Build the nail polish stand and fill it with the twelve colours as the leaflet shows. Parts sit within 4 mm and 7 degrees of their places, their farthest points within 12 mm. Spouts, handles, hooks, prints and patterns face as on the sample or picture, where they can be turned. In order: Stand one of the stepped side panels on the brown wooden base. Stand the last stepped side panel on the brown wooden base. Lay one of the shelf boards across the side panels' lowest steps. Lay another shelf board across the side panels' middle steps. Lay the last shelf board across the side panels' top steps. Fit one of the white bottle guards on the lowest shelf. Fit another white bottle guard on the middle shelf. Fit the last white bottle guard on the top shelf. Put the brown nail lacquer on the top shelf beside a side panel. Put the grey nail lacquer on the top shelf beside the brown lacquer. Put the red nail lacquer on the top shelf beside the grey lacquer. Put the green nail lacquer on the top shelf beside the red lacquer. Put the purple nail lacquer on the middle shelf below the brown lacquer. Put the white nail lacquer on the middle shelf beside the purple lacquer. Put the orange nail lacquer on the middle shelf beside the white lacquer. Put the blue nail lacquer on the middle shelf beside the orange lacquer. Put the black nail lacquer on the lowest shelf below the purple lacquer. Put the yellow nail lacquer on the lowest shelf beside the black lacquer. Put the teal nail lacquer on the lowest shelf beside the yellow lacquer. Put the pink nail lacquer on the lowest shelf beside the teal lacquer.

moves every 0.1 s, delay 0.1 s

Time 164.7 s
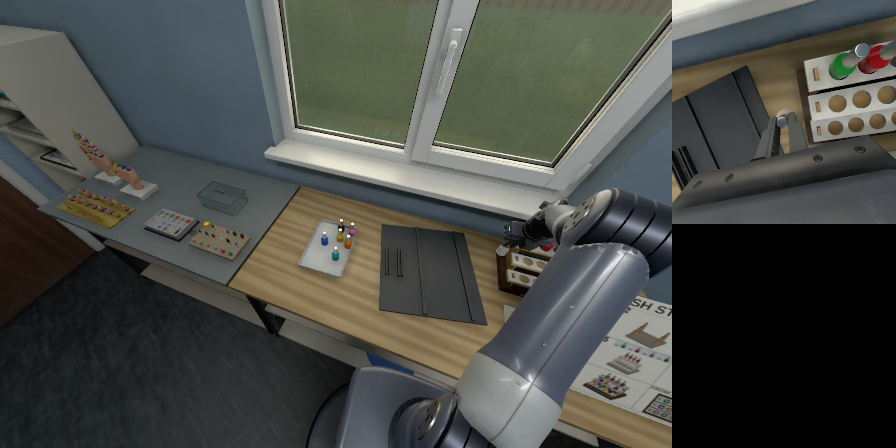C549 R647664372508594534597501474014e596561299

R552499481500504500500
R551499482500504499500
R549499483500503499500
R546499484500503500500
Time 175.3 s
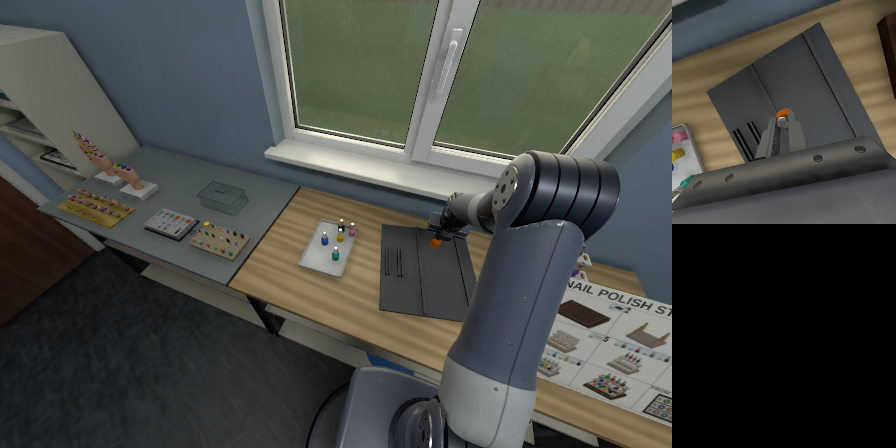C549 R591663380512594533594501465014e566548303

R552499488
R552500487
R553499488
R553499488
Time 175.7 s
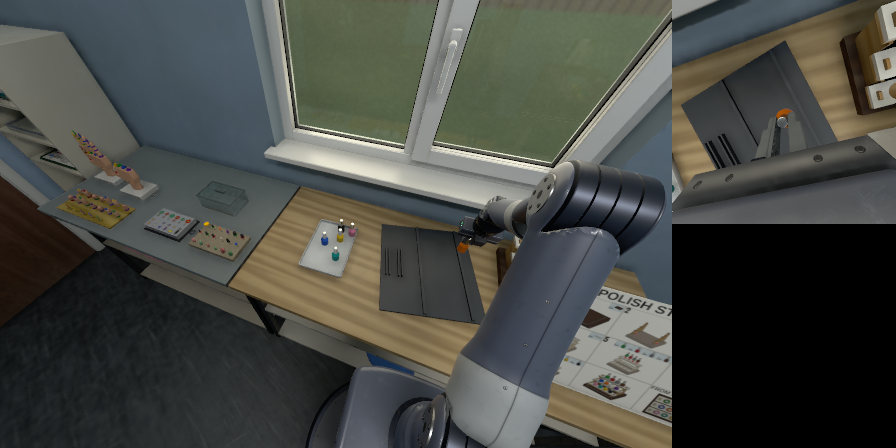C549 R617664375511594533594501466014e581552301

R553499488
R552499488
R552499489
R552499488
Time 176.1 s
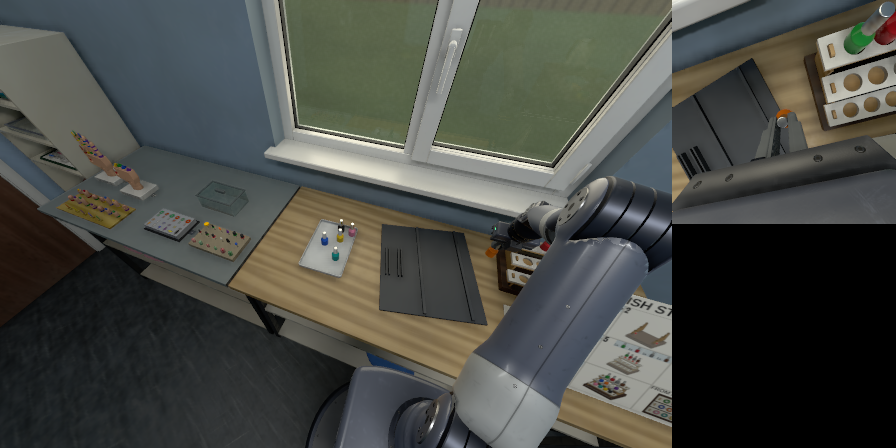C549 R640663370511594533594501466014e592557298

R552499488
R552499488
R550499489
R546499490
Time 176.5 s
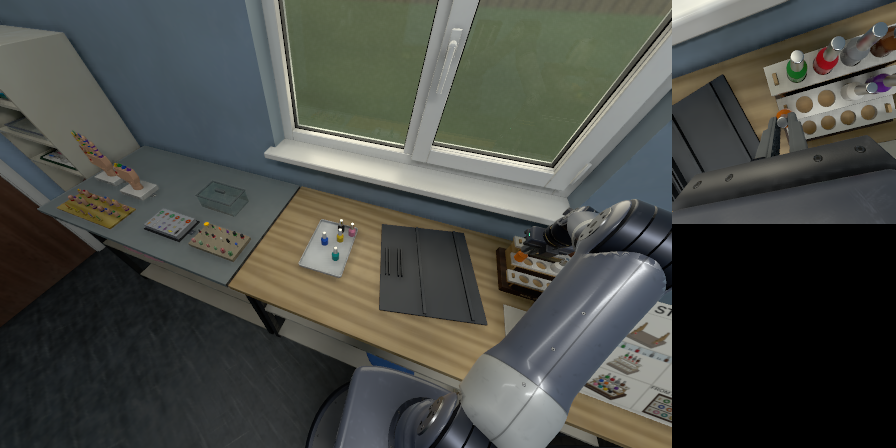C549 R660664366511594533594501466014e601564296

R535499492
R524499494
R511499497
hold
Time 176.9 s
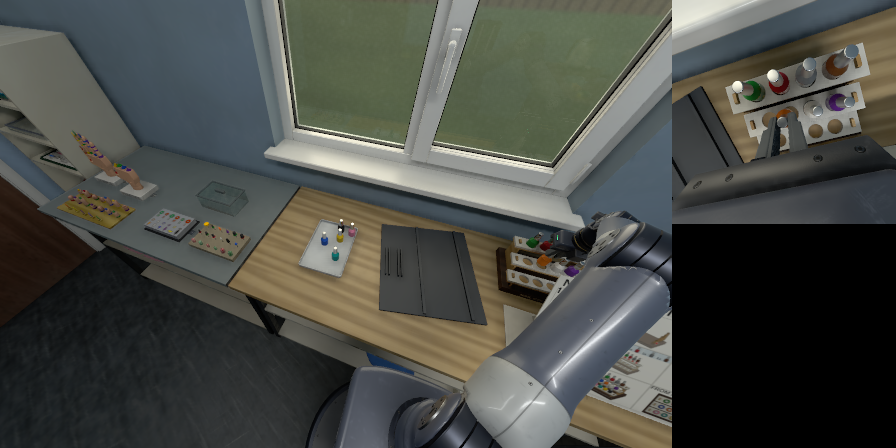C549 R677664363511594533594501466014e610573295

R499499499
hold
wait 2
R498499499
R497499499
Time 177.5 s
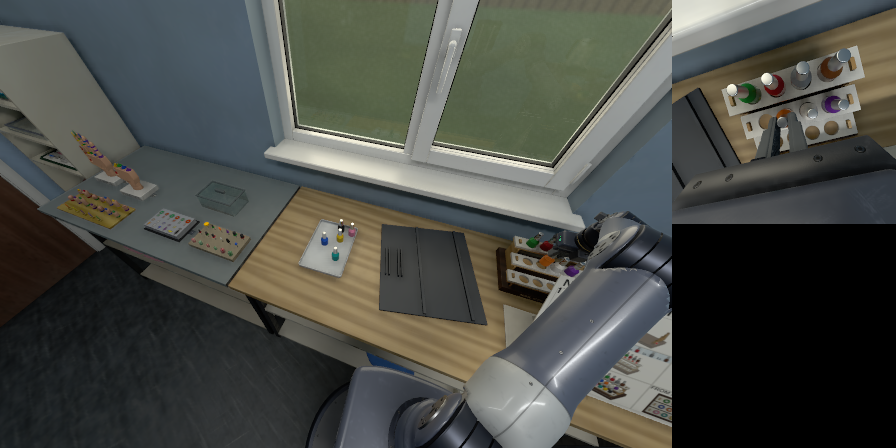C549 R677664363512594533594501466014e610573295

hold
hold
hold
R500504499
R500510499
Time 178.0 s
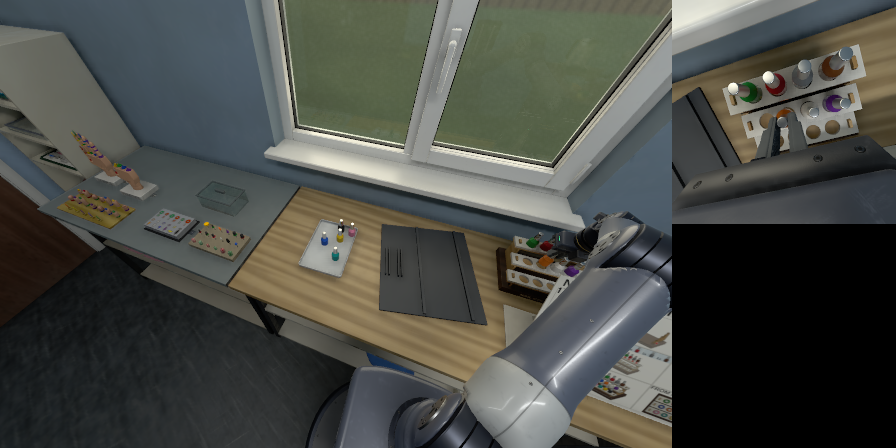C549 R676664363512594533594500466014e610573295

R500512499
R500510499
R499505499
R499501499500500499514
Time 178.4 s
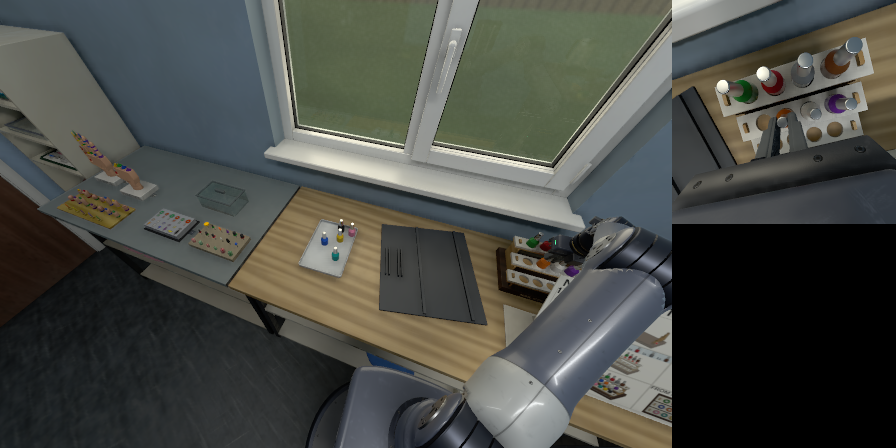C549 R676669363512594533594500466014e611575295

hold
hold
hold
R499497499
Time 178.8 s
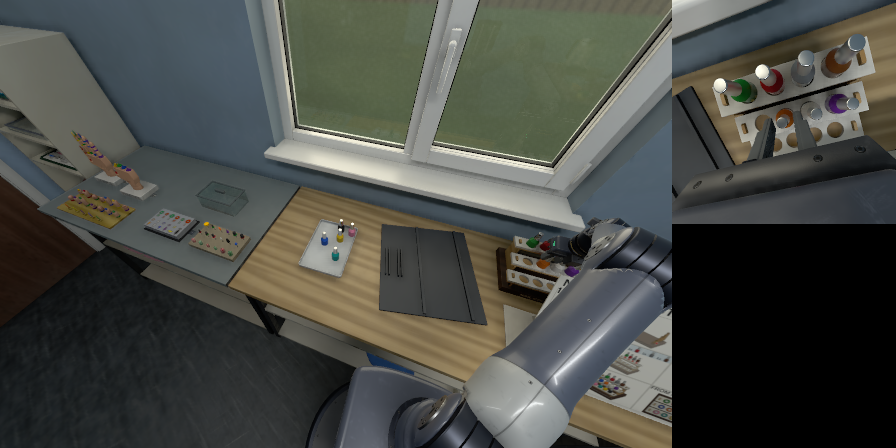C549 R676669363512594533594500466028e611575296

R499488499
R498477500
R491465501
R481460503
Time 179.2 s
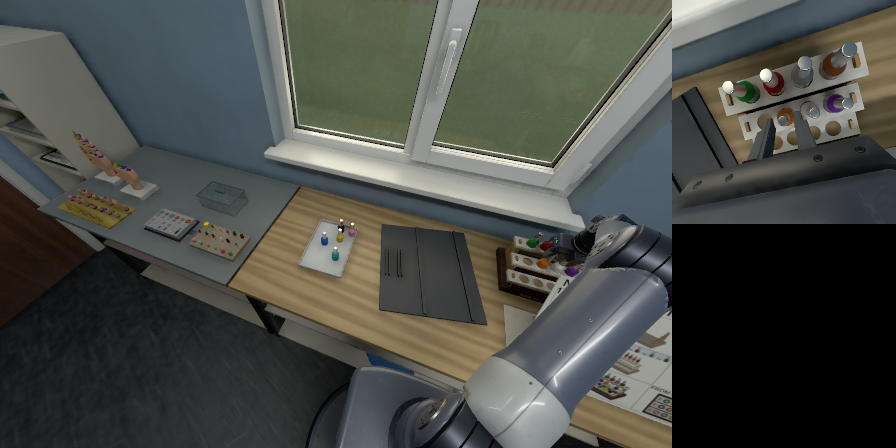C549 R676663363512594533594500466028e608570294

R468466505
R456479507
R449491509
R447500509
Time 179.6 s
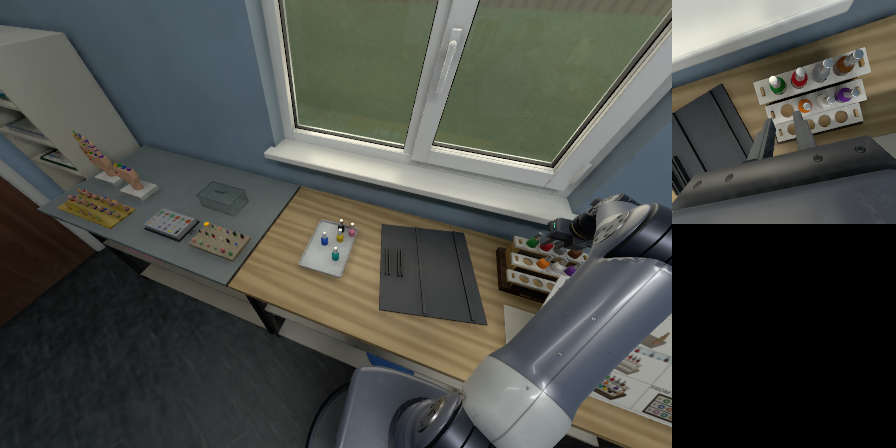C549 R663651365513593533594500466028e600559293

R447505509
R448507509
R447508509
R447508509
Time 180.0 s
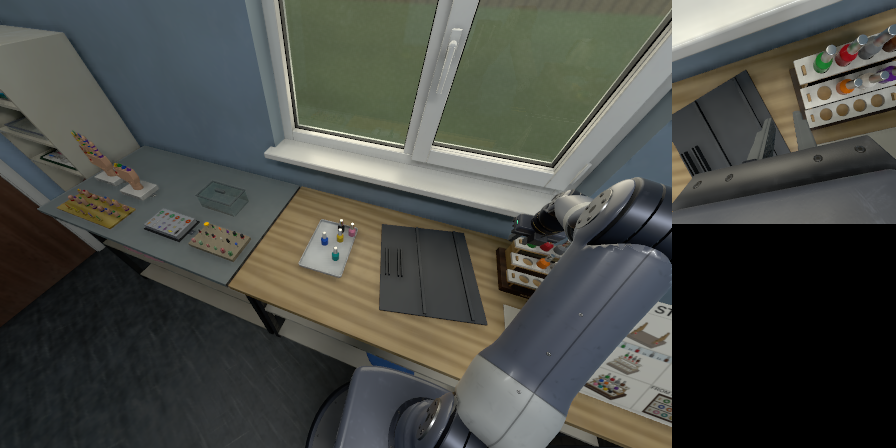C549 R640653369513594533594499465028e588551295

R447508509
R448508509
R447508509
R447508509
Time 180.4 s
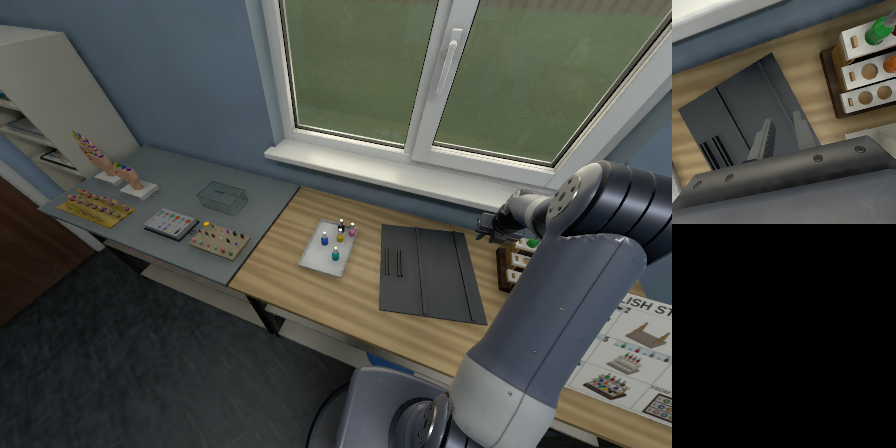C549 R617657373513594533594499465028e578547297

R448508508
R448508509
R448508509
R448508509
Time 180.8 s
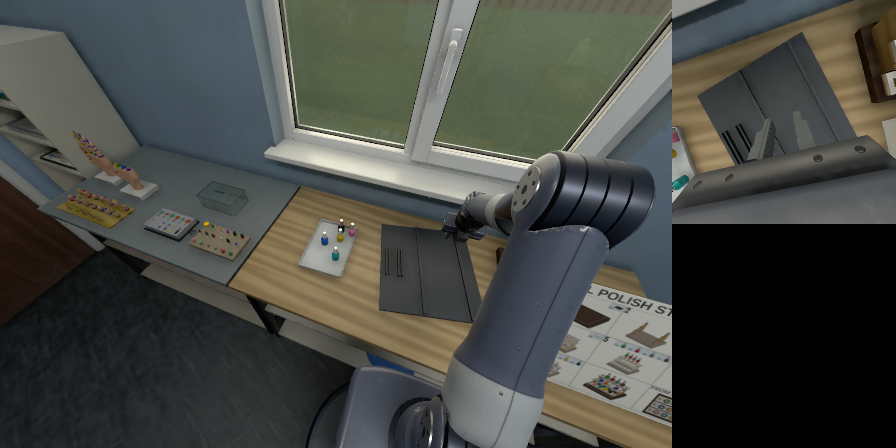C549 R592661378513594533594499465028e564546302

R448508509
R448508509
R448508509500500501500
R447508509
